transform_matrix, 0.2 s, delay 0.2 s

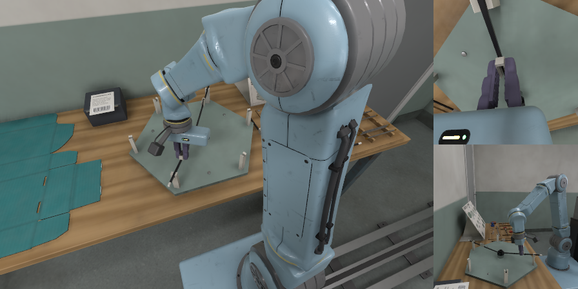R 386 135 822, -15 9 -98, 50 86 0, 9. Base. Camera 14 159 1267, 63 -22 -75, -33 -95 0
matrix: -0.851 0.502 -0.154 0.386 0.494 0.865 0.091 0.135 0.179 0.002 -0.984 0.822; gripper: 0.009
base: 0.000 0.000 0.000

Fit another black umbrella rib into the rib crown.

matrix: -0.849 0.502 -0.162 0.387 0.497 0.865 0.076 0.135 0.179 -0.016 -0.984 0.818; gripper: 0.000
